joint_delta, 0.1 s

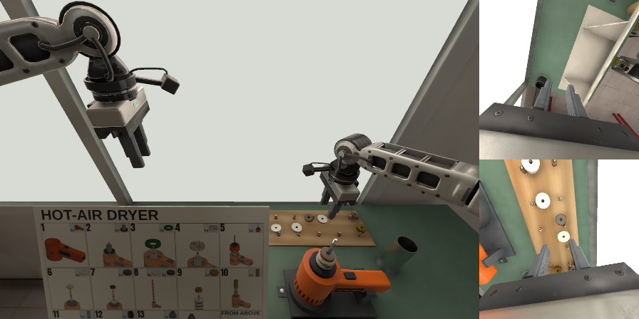R joints 77 31 -91 72 -98 80 -61, 531 -184 900, -1 0 -100, 98 21 -1, 39. L joints 109 59 -91 110 -76 101 -24, 400 260 1131, 0 0 -100, -97 -24 0, 28. Torso joints 472. Base. Head 9 37. Camera 126 14 1359, 79 13 -61, 16 -99 0

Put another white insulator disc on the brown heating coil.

R471473493436488463467500 B500500500
